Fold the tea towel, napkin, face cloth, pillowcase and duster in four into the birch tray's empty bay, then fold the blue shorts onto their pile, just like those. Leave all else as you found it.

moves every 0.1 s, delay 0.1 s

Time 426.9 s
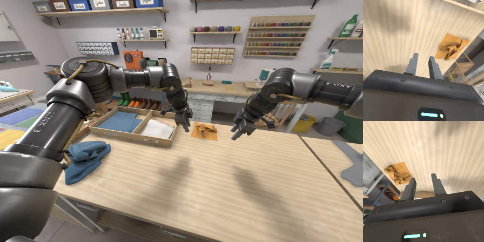C535 R565606362482595526476522405040e610533292 L511606375528595515523478595026e437531336

R492527531509502494500 L509527527511498502500
R493526530509502494494 L510525526512499502493
R493525530510502494500 L509526526512498502500
R493526531510502493495 L511526527511498502495
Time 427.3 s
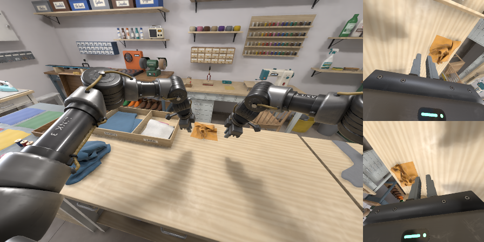C535 R562617373491592537477535409014e602539298 L515617385525592530521465591013e444538337

R494526531510502493500 L510526528511498501500
R493526531509501493493 L510526527511498501494
R493526530509501494500e472521511 L509526526511498502500e522520500
R493525529509502494500 L510525526511498502500
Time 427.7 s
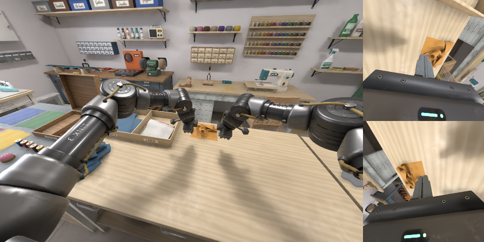C535 R559629387502587550479549415000e590550305 L519628397522587545520451585000e455549338

R497524525507502495500 L508524523509499502500
R501523521504502496500 L506524519505498502500
R504523518502502496500 L504523518503498502500
R504523517502502497500 L504523517503498502500
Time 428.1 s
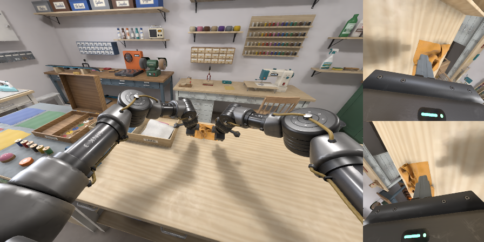C535 R559637396508583556481556420000e582557307 L522637405518582553519444580000e461556337

R504523517501502497500 L504523517503498502500
R503522517501502497500 L504522516502498502500
R502515513501501498500 L504515512
R501509507 L501509507
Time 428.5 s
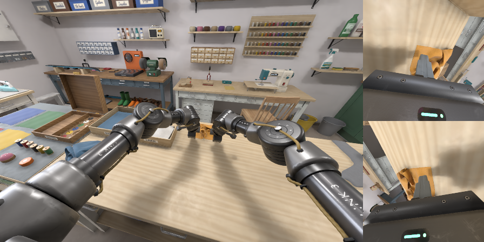C535 R560646403513582556481558421000e570568309 L524646412515581556519442579000e471566334

R501504504 L501505504
R501504503 L501504503
hold
hold
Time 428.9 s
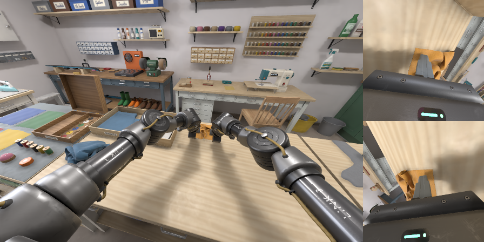C535 R561649405514581557481559421000e565573309 L524649415514581557519442579000e475571333

hold
hold
hold
hold
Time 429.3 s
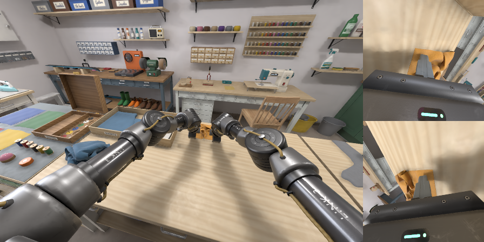C535 R561649406514581557481559421000e564574309 L525649415514581557519441579000e476571332

R501501501 L500501500
hold
L500501500
hold
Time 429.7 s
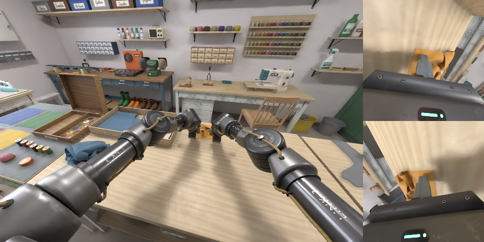C535 R561650406514581557481559421000e564574308 L525650415514581557519441579000e476572332

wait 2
R500501500 L500501500
R500502500 L500502500
R500503500 L500503500
R500503500 L500502500
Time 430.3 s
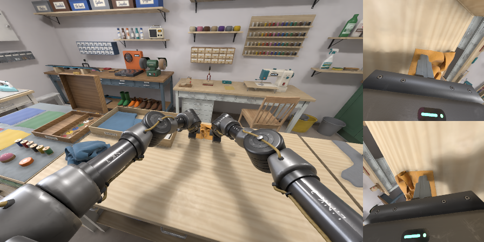C535 R561650406514581557481559421000e563575308 L525650415514581557519441579000e476572332

L500502500
R499503500 L500503500
R500503500 L500503500500500501500
hold
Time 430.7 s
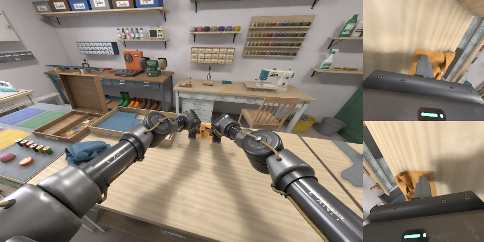C535 R561651406514581557481559422000e563576309 L525651416514581557519441579000e477573332

hold
R502504491498500500500 L495503493498500500500
R505504483496500501500 L490504486496500501500
R508504477494500502500 L486503482494500501500
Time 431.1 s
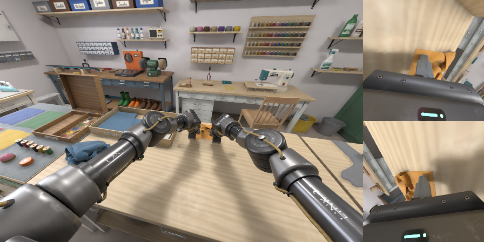C535 R562651405514581557481558421000e565574309 L524651414514581557519442579000e476572332

R508503476494500502500 L487503481494500501500
R508503476494500501500 L486503482494500501500
R507503477494500501500 L487504482494500502500
R505503477493500501500 L487504481493500502500
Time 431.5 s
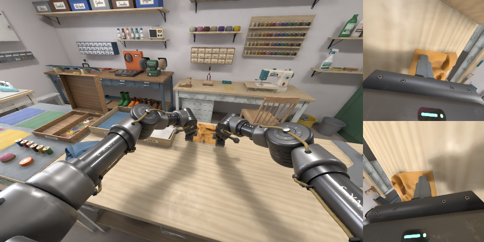C535 R564651394512585551480552417000e580567308 L518651406512586550520448583000e465566337

R503504476493500502500 L488504479493500502500
R502504476492500502500 L489504478493500501500
R502504476492500502500 L490504479493500501500
R502504476492500501500 L490504479492500502500
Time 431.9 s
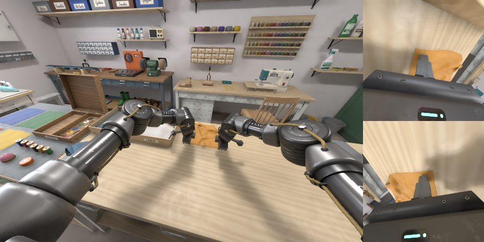C535 R565651387510589544479545413000e585565307 L514651399511589544521454587000e460564338

R502504476493500501500 L490504479492500502500
R502504476493500501500 L490504479493500502500
R503504476493500502500 L489504479493500502500
R501504476493500501500 L489504479493500502500
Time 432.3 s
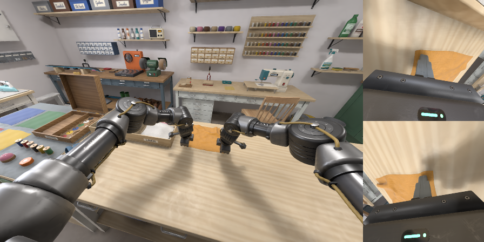C535 R565651376508593536478536409000e591562306 L510651390509593535522464591000e455561339

R500504476493500501500 L490504478494500502500
R499504476494500501500 L491504478494500502500
R499504476494501501500 L492504477494500502500
R499504475494500500500 L492504477494500502500
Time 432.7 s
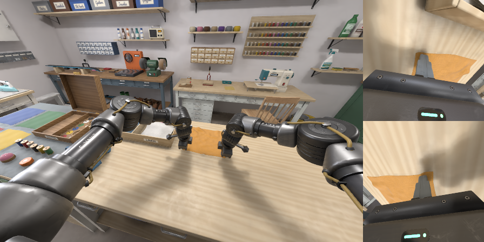C535 R564651369506595530478530407000e595562305 L508651383508595529522470593000e452560340

R499504475494500500500 L492504477494500502500
R499504476494500501500 L491504478494500502500
R499504476493500501500 L491504478494500502500
R499504476493500501500 L491504478495500502500
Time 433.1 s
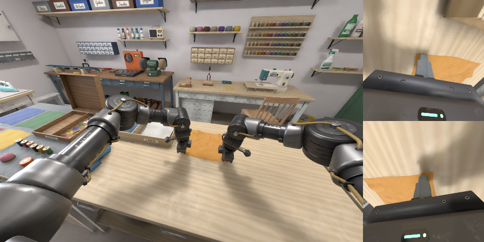C535 R562652360504597523477524406000e598561303 L505652374506597522523477595000e449560340

R499504476494500500500 L491504477495500503500
R499504475494501500500 L491504477494500503500
R498503477494500500500 L491504479494500502500
R500503484 L493504486
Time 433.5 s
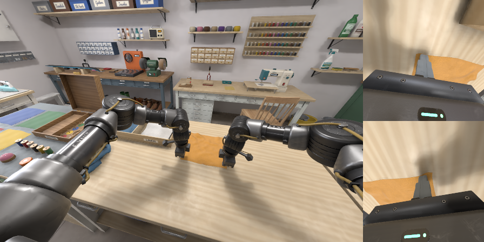C535 R561652350503599516477517404000e600561302 L503652365504599516523484596000e446560341

R501503493498500500500
hold
hold
R499503487498500500500 L496504487498500502500e500498500
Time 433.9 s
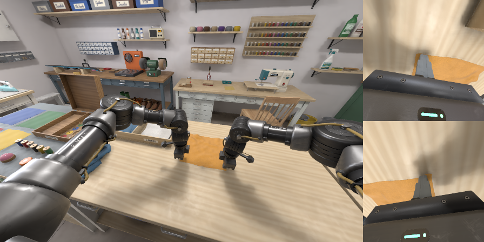C535 R560652348502599514477514404000e602561302 L502652362504599514523485596000e444560341

R495503474496500500500 L493504475496500502500e497497500
R493503466495500500500 L492504466495500502500
R493503466495500500500e505499498 L492504466496500502500
R493503467495500500500e503492499 L492504466496500502500
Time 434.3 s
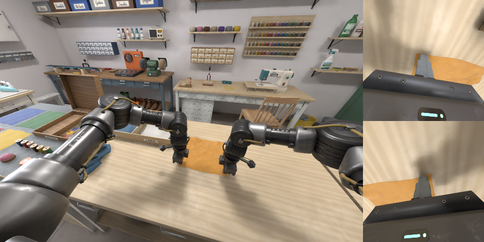C535 R558652339502599510477510403000e603561301 L500652353503599510523490597000e443559341

R493503467495500501500e501489499 L492504467495500501500
R493503467496500501500 L492504467496500501500
R493503468497500500500 L492504468497500501500e498497500
R494503469498500500500 L492504469e500492500
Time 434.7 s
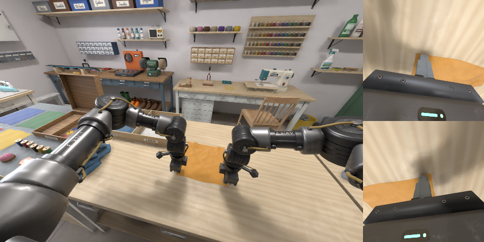C535 R554652325501600505477505403000e605558300 L496652339501600505523495597000e441559341

R494503470498500500500 L492504469498500501500e501493500
R494503470498500500500 L492504469497500501500
R494503470497500500500e497498501 L492504469
R494503470e495492502 L492504470498500501500
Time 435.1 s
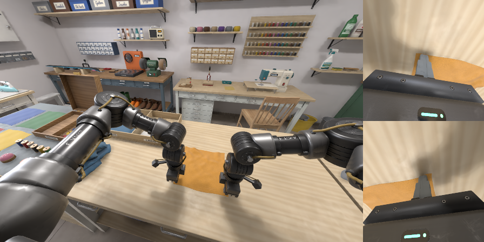C535 R552652313500600503476503403000e605558300 L493652327501600503523497597000e441557341

R494503470498500500500e496495502 L492504470498501501500
R494503470498500500500e497501502 L493504469498501501500
R494503471498500501500e495502502 L493504470498500501500
R497503480498500500500e496501502 L495504480
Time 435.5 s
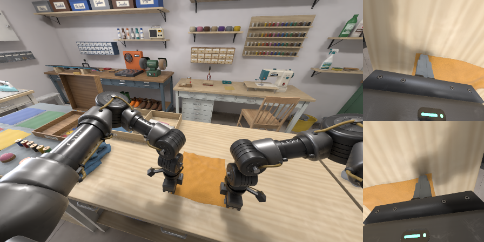C535 R549652303500600502476501403000e604556301 L491652317500600501524499597000e442557341

R499503491e499503501
Re500505500
hold
hold
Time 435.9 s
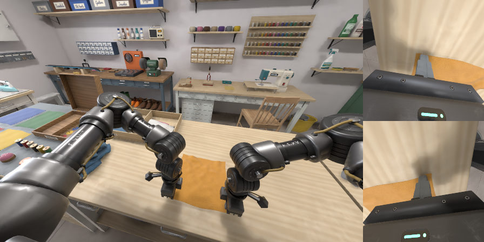C535 R548652300500600500476500403000e603556301 L490652314500600501523499597000e443557341

R501489502 L499489502
R501476504499499500510 L501476506499502500510e496474498
R498473503500493500500 L506473514500508500500e497470498
R495482499500486500520 L510482520500514500520e500479498
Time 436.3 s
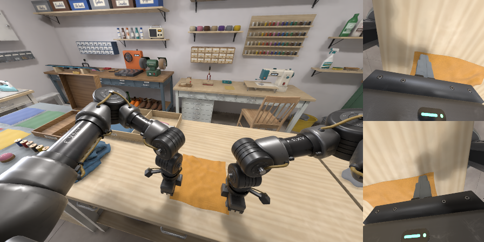C535 R549646300500600500477500403000e603552300 L490646315500600500525500597000e442553340

R493488498500481500500 L512488525500518500500
R493490499500481500517 L512490527500519500518
R493490499500481500500 L512490527500519500500
R493489498500481500510 L512489526500519500510
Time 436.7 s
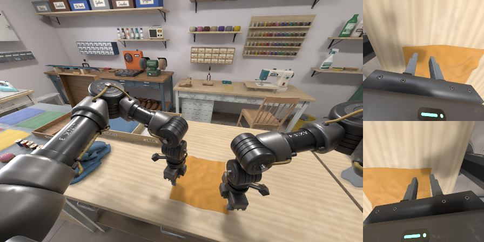C535 R546641300500600500502500400030e601548300 L495642325500600500548500588030e442547339

R493489498500481500500 L513489525500519500500
R493489498500481500510e493487500 L513489526501519500510
R494490499500481500500 L513490526501519500500
R494490499500481500510 L512490526500519500510
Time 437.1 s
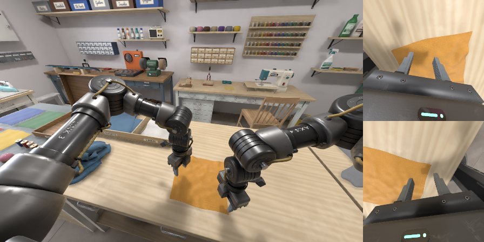C535 R543636299500600500531500405050e598542301 L501636336500600500571500570050e446542338

R493489498500481500500 L512489526500519500500
R492490498500482500504 L513490525500519499504
R489495501500482500500 L516494519501518499500
R485500504500481500504 L520500513501518500504e523496496
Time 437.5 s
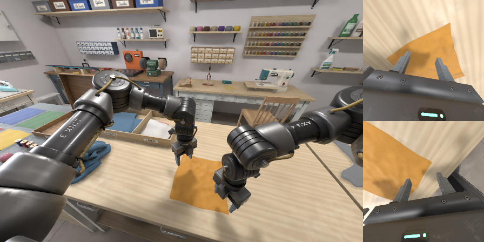C535 R540633299500600500552500414064e596539301 L505633345500600499585500552064e449540337

R482503506500481500500 L522503510501519500500e527497495
R482503506500481500504 L523503510500519500505
R482503505500482500500 L523503509500519500500
R482503505500482500504 L523503509500519500504
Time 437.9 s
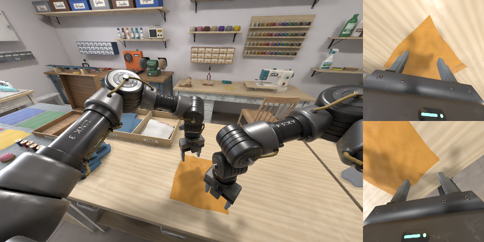C535 R534634301500600500572500431072e590540303 L514634349500600500596500529073e458539335

R482504505500481500500 L522504509500519500500
R482504506500481500504 L522503509500519499504
R482503506500481500500 L522503509501519500500
R482503506500482500505e483498503 L523503509501518500504
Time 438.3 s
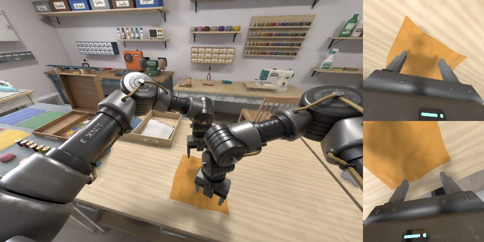C535 R526635303500600500588500452080e582541305 L523635353500600499600500502081e469540333

R482503505500482501500 L523503509500518500500
R484503505500483501500 L521503509500517500500
R489502503500488500500 L514501506500512499500
hold
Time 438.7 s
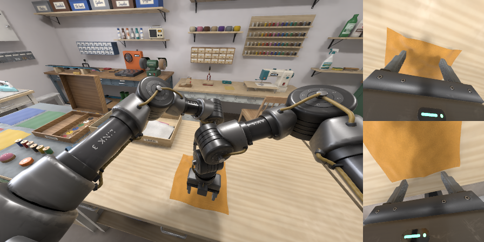C535 R520636306500600500597500474085e575541306 L532636356500600500598500478085e480542328

hold
L499500500
hold
R500506500 L500508500
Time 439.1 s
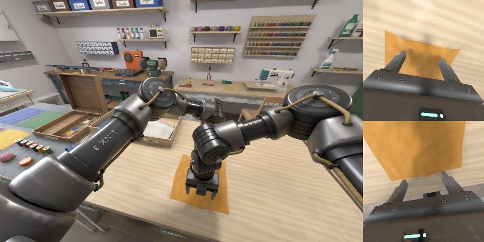C535 R519636306500600500597500477085e574541306 L533636357500600500597500476085e481543328

R500519501 L499520499
R499530501500501500500 L498530499500501500500e502525504
R499533501500502500500 L498533500e501527504
R499527501 L498528500500501500500
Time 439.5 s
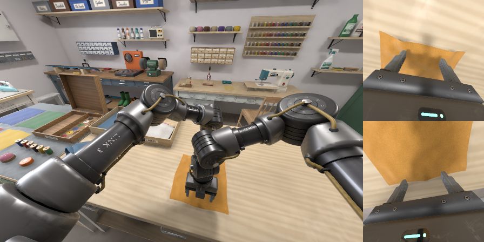C535 R519645306500600500597500476085e573546307 L532645356500600500597500476085e482548329

R500518500 L498518499
R500510499 L500510499
R500507499 L500507499
R500505500 L500506500
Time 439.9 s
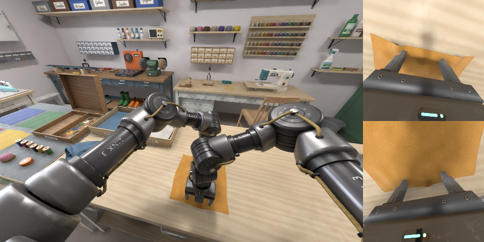C535 R519652306500600500597500475085e572553308 L532652356500600500597500475085e482554329

hold
hold
hold
R500501500500500500495 L500502500500500500496
hold
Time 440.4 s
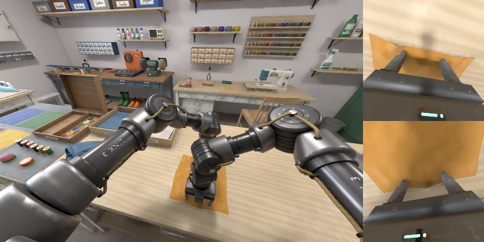C535 R519652306500600500597500475085e572554309 L532652357500600500597500475085e482555330

L500502500500500500496
hold
R500501501500500500497 L500502500500500500496
R501501501500500500497
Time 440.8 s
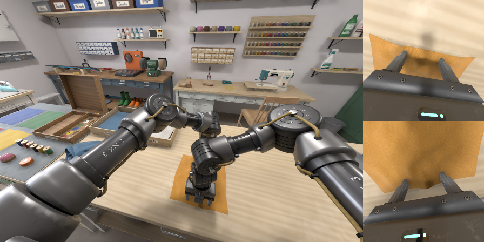C535 R519652306500600500597500475081e572554309 L532652357500600500597500475081e482555330

hold
hold
R500501500500500500496 L500502500499500500496
hold
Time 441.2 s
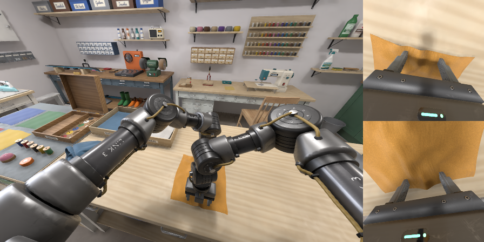C535 R519652306500600500597500475074e572554309 L532652357500600501597500475073e482555330

hold
hold
R500501500500500500496 L500502499500500500496
hold
hold
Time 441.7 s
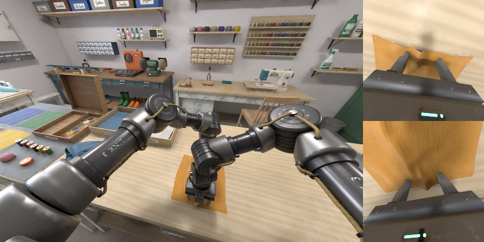C535 R519652306500600500597500475070e572554309 L532652357500600500597500475069e482555329

hold
R500501501500500500496 L500502500500501500496
hold
hold
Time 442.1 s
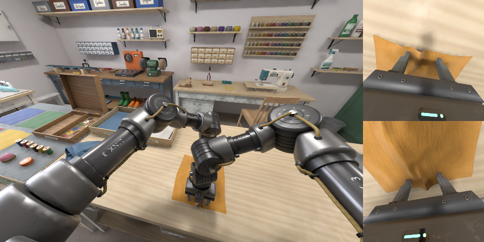C535 R519652306500600500597500475066e572554309 L532652357500600501597500475066e482555330

hold
R500501500500500500496 L499502499499500500497
L499502499499500500497
hold
hold
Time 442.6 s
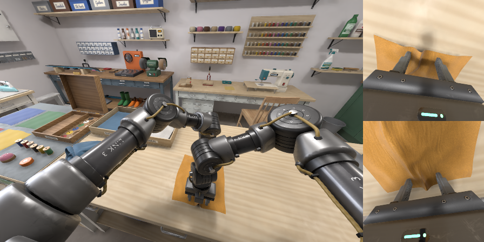C535 R519652306500600500597500475062e572554309 L532652357500600500597500474063e482555330

R501501500500500500497 L500502499500500500496
hold
hold
L500502500
R500501500500500500496 L500502500499500500496
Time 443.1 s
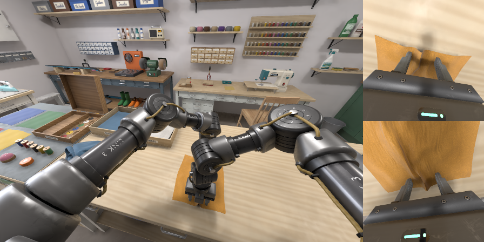C535 R519652306500600500597500475059e572554309 L532652356500600501597500474059e482555330

hold
hold
hold
R500501501500500500496 L500502499500500500496
